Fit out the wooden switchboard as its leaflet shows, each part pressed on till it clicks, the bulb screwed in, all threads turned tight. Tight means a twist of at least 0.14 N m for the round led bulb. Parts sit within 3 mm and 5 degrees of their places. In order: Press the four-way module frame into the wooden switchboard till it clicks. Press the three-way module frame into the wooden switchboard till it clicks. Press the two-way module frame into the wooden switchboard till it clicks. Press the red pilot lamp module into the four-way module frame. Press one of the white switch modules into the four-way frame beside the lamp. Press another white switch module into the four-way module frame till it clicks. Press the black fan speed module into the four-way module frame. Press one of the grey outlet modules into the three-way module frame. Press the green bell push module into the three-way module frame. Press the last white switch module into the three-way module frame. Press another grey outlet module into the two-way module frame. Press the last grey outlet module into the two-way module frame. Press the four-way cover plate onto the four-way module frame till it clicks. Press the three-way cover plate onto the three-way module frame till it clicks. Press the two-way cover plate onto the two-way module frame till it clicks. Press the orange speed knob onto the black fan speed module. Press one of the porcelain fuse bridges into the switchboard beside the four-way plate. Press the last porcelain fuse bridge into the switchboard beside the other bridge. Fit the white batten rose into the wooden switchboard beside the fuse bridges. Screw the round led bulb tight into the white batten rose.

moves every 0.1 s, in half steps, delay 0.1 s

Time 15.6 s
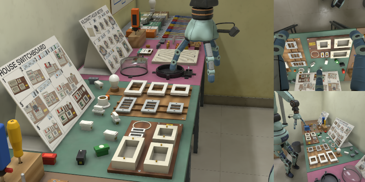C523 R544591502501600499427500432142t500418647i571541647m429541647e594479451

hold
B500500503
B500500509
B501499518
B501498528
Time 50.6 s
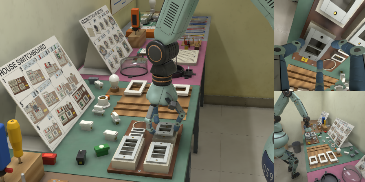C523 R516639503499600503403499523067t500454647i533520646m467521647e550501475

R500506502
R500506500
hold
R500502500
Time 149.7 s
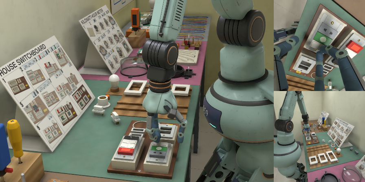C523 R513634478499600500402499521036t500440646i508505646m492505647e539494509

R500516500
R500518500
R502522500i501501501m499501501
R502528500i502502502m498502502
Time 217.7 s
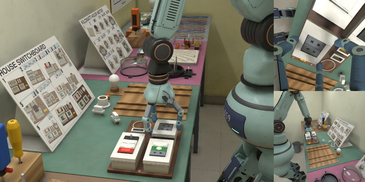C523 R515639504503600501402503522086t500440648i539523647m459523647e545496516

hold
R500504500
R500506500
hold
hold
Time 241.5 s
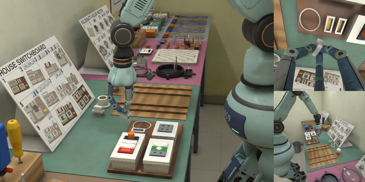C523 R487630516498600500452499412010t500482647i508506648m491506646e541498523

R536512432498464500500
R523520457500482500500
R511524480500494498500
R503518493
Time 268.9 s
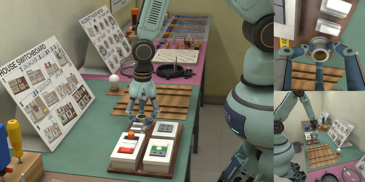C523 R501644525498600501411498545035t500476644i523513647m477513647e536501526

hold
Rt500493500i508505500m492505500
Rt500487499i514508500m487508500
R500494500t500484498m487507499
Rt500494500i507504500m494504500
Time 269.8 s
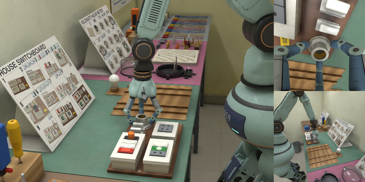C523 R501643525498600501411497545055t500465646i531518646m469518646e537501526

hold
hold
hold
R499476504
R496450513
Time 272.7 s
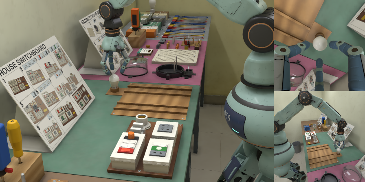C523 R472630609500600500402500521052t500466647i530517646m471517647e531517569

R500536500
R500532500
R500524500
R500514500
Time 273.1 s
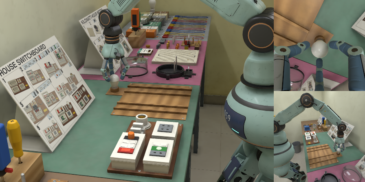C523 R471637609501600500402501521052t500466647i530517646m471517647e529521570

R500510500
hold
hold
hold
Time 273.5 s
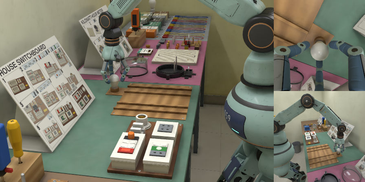C523 R471638609500600500402500521052t500466647i530517646m471517647e528522570

Rt500509500i491495500m508496500
hold
Ri493496500
Rt500505500i494497500m506496499
Rt500507498i491495498m509494497
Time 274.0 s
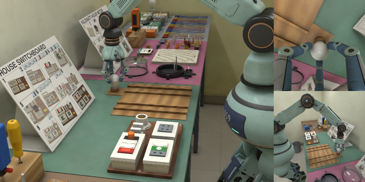C523 R471638609500600500402500521041t500473648i525514648m475515648e528522570

Rt500510497i488493497m512492496
Rt500512496i485492495m514491494
Rt500513495i483490493m516490493
Rt500515494i481489491m519489491
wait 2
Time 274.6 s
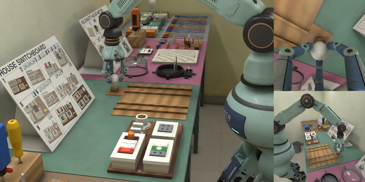C523 R471638609500600500402500521038t500474647i524514648m476514647e528522570

R500474500
R501444496
R511420472500494500500
R520414441500488500500
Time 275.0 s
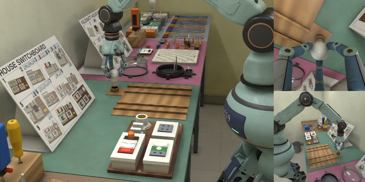C523 R472630608500600500402500520038t500474647i523514648m476514647e530519569

R528438409500482500500
R536472388500480500500
R539492379500478498500
R538498377498476498500
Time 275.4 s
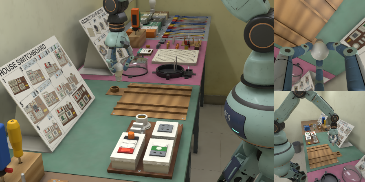C523 R479620588500600501400499507038t500474647i523514648m476514647e538504557

R540500377498476498500
R540500377498476498500
R539500379498476498500
R539500379498476500500
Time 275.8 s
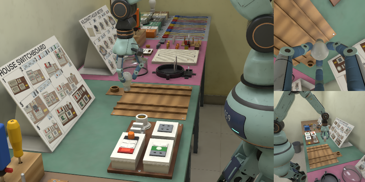C523 R488619561500600500401500488038t500474647i523514648m476514647e545495544

R538500377498478500500
R539502381498480498500
R535506394498484498500
R527512414498490498500
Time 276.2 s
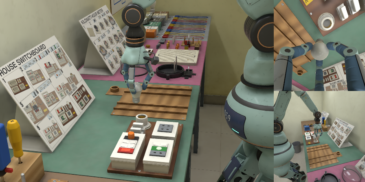C523 R497620535500600500404500473038t500474647i523514648m476514647e551490533

R516520444
R507526470
R502520491
R502508498500498500500
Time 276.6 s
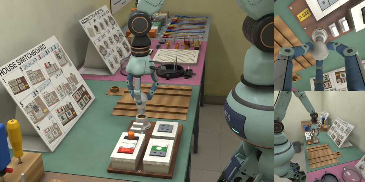C523 R500624525501600500405501470038t500474647i523514648m476514647e551490528

R500500500
hold
hold
R498502500498500500500
hold
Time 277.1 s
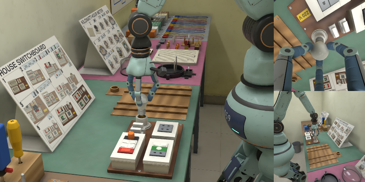C523 R501624525501600500405501469038t500474647i523514648m476514647e550491527

R500504502
R502506500
R502508500
R500508500
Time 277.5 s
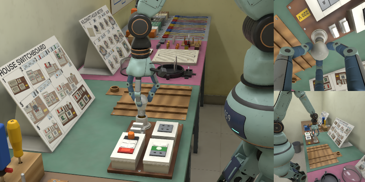C523 R500625525501600499405500469038t500474647i523514648m476514647e550491528

R500508500
R500506500
R500504500
hold
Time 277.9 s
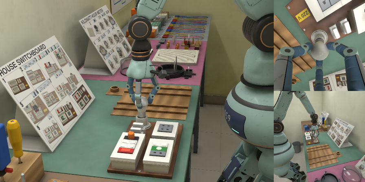C523 R501627525501600499405500469038t500474647i523514648m476514647e549492528

hold
hold
R500504500
R500508500
R500508500
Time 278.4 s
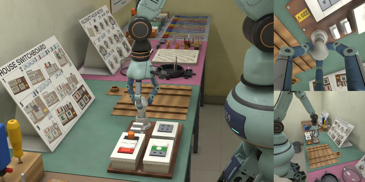C523 R501628525501600499405500469038t500474647i523514648m476514647e548492528

R500506500
hold
hold
R500500500500520500500t500503499i496497498m505498499
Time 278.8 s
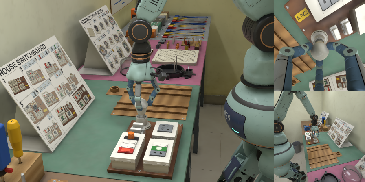C523 R501629525501600499405500469038t500474647i523514648m476514647e547493527

R500500500500544500500t500504499i495496497m507496498
R500500498500570500500t500506497i492494495m509495496
R500500498500592498500t500509496i488493494m511492495
R500500498498602498500t500511496i486493494m513491494
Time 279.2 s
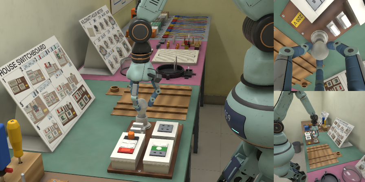C523 R500629525500600499400500499040t500473647i525513647m476515648e547493527

R498500498498602500500t500513495i483492493m515489492
R498500498500602500500
R498500498500602500500
R498500500500604500500t500504500i496498500m505498500
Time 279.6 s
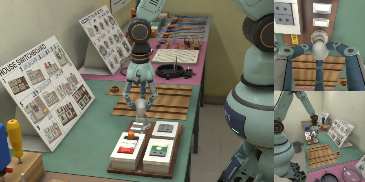C523 R500629525501600499427501569038t500473647i523513647m476514647e547493527

R498500500500604498500t500505499i495497500m508497499
R498500500498602498500t500508499i493496500m511495499
R498502500500604500500t500510497i490494498m514493496
R498502500500606500500t500512496i488493496m516491494
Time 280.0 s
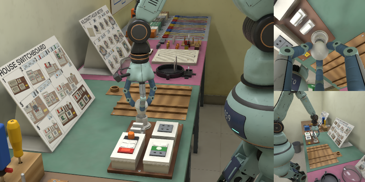C523 R500629525501600499496501600039t500473648i524514648m476515648e547493527

R498502500500602500500t500513495i486493494m517489492
R498502502500602498500
R498502502500602498500
R498502502500592500500t500502499i497499498m503497498
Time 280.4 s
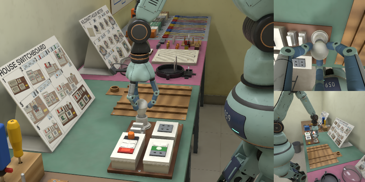C523 R500629525501600499568500573038t500474648i524513648m476515648e546493527

R500502502500576500500t500503498i496498497m506495496
R500502502500546500500t500504497i494496496m508493495
Rt500507496i491495495m511491494
Rt500509496i490494495m514490493
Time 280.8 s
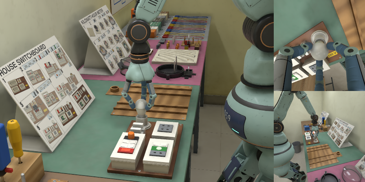C523 R500629525501600499596499526040t500473647i524514647m475514647e546493528

Rt500511496i488493495m517489492
R498500500500500500500t500509498i490494497m514491495
Rt500503499i497498499m505497498
Rt500498500i501501500m499500500
Rt500496500i503502500m497501500
Rt500495500i504502500m496502500
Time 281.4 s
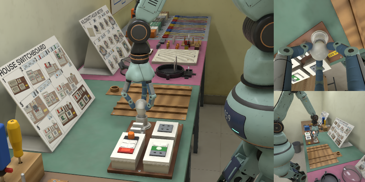C523 R500629525501600499597499525041t500473646i524514646m474515647e546493528

R500500500t500493500i507503500m494503500
Ri505503500
Ri503502500m498501499
hold
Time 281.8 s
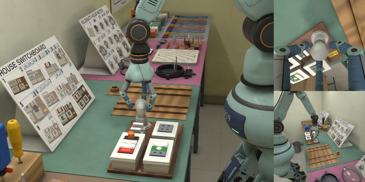C523 R500629525501600499597499525054t500465646i530517646m469518647e546493528

hold
R500500500500496500500
R500500500500480500500
R500500500500458500500
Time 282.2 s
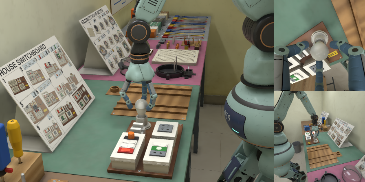C523 R500629525501600499596499528055t500464646i531518647m469518646e546493528

R500500500500428502500
R500500500500406502500
R502500500500394500500
R502500500500392500500
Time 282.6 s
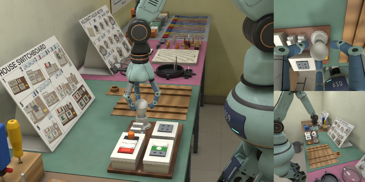C523 R500629525501600499564500577055t500464646i531518647m469518646e546493528

R500500500500394502500
R500500500500392502500
R500500500500390500500
R500500500500390500500
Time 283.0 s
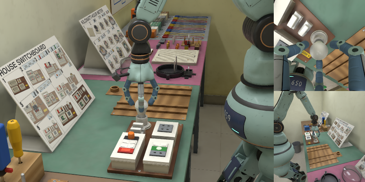C523 R500629525500600499489501599055t500464646i531518647m469518646e547493528

R500500500500392502500
R500500500500392502500
R500500500500392500500
R500500500500394500500
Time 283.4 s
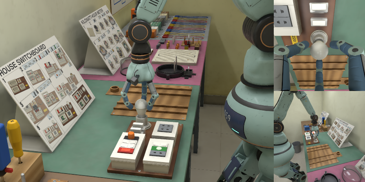C523 R500629525500600499420501560056t500464646i531518647m469518646e547493528

R500500500500392500500
R500500500500392502500
R500500500500392502500
R500500500500392502500
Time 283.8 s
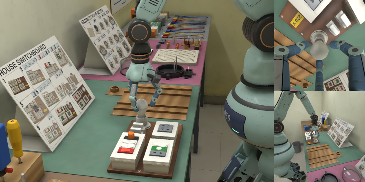C523 R500629525500600499402500482056t500464646i531518647m469518646e547493528

R500500500502394500500
R500500500502392500500
R500500500500390502500
R500500500500392502500
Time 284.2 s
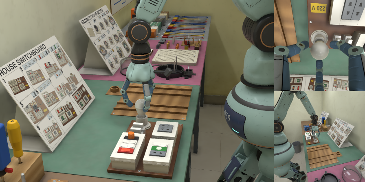C523 R500629525501600499445500416056t500464646i531518647m469518646e546493528

R500500500500392500500
R500500500500392500500
R500500500500392502500
R500500500500390502500
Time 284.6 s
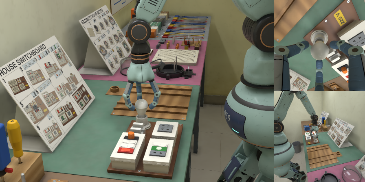C523 R500629525501600499523498403056t500464646i531518647m469518646e546493528

R500500500500392502500
R500500500500394502500
R500500500502404502500
R500500500502418500500
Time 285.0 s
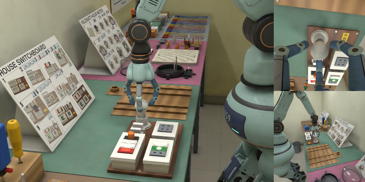C523 R500629525500600499586499449056t500464646i531518647m469518646e547493528

R500500500500452500500
R500500500500482500500
hold
hold
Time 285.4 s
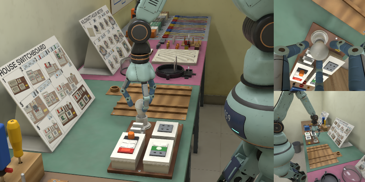C523 R500629525501600499597499477056t500464646i531518647m469518646e546493528

R500500498
hold
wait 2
Rt500505500i496497500m504498500
hold
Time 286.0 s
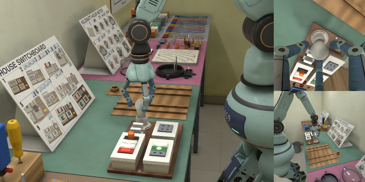C523 R500629525501600499597499477055t500465646i531518647m469518646e546493527

Rt500504500i496497500
Rt500504500i496498500m504498500
Rt500504500i496498500
Rt500504500i496498500m503498500
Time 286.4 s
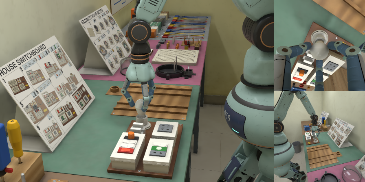C523 R500629525501600499597499477043t500471646i526515647m474515646e546493527

Rt500499500i500501500m503498500
Rt500501500i499499500m501500500
Rt500504499i494497498m504498499
Rt500508497i490494496m508495497
R502500500500512500500t500507498
R502500500500532500500
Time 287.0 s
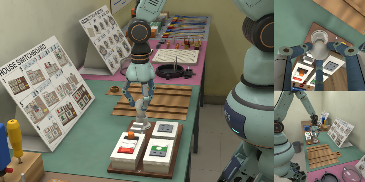C523 R500629525501600499597499476039t500473646i524514646m476514646e546493527

R500500500500558500500i491496497
R500500500498584500500
R500500500498602498500
R500500500500608498500
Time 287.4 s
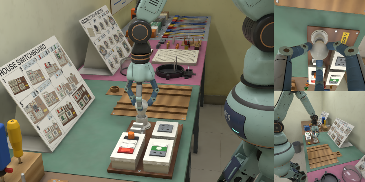C523 R500629525500600499573499432039t500473646i524513646m476514646e547493527

R500500498500608498500
R500500498500608498500
R500502500500610498500
R500502500500608500500
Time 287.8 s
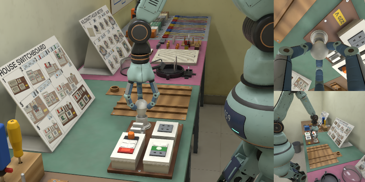C523 R500630525501600499501499400039t500473647i524513646m476514646e546493527

R500500500500608500500
R500500498498608498500
R500502498498610498500
R500500500500610498500
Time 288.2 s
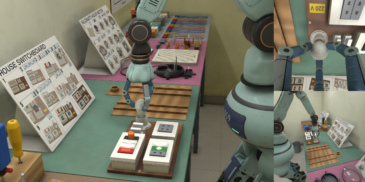C523 R500630525501600499427500431039t500473647i524513646m476514646e546493527

R500500500500606500500
R500502500500610500500
R500500500500608500500
R500500500498608498500
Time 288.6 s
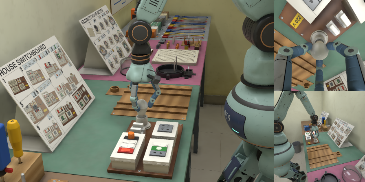C523 R500630525501600500400501505039t500473646i524513646m476514646e546493527

R500502500498608500500
R500502500500608500500
R500500500500608498500
R500500500500610498500
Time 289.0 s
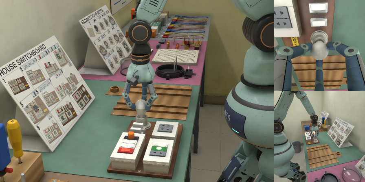C523 R500630525501600499436501577039t500473646i524513646m476514646e546493527

R500502500500606500500i491497497
R500502500500606500500
R500500500500608500500
R500500500500608500500
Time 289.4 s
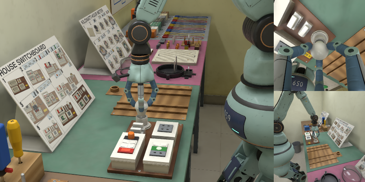C523 R500630525501600499511501599039t500473646i524514646m476514646e546493527

R500502500500608500500
R500502500500608498500
R500500500500604498500
R500500500500592500500
